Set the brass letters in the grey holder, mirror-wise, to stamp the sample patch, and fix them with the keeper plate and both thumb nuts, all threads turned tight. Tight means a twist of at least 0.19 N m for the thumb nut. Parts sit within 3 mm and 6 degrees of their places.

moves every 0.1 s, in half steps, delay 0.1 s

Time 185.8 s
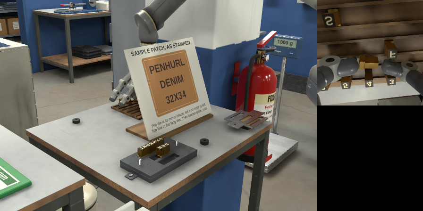C520 R490605549497600498420497440029t500473658i530625657m500525660r470624657e552482494

Rm500495500
Rt500503500m500495500
Rt500499499m500499499r500500501
Rt500500499i500497503m500497499r500498502
Ri500495505r500494505
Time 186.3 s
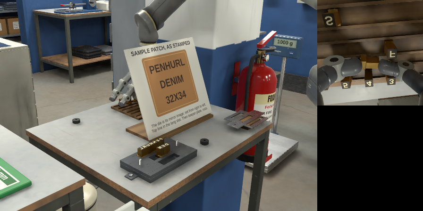C520 R490605549497600498420497440022t500476658i530625657m500521660r470625656e552482494

Rt500501499i500494505m500497499r500493506
Rt500502499i500495504r500492506
Ri500497502r500493506
Rr500493505
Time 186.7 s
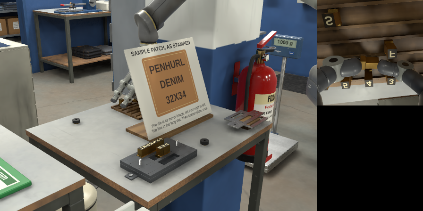C520 R490605549497600498420497440021t500476657i530615665m500520660r470616664e552482494

Rr500495504
Ri500504497r500498501
R500498500r500498501
R500494500
